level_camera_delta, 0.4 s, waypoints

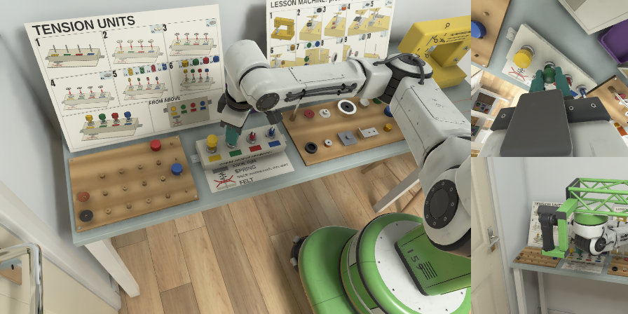R 72 639 485, 0 100 0, 37 0 93, 25. Base. Camera 704, 10 83 54, 99 -12 0

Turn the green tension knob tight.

R498499501500612500494 B500500500
